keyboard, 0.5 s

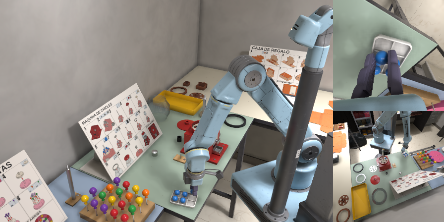R 110 869 868, 1 100 0, 22 0 -98, 20. Base. Camera 918, 0 50 86, 100 0 0

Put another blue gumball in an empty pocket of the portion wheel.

> d10 r41 w79 i1 q5 l4 x2
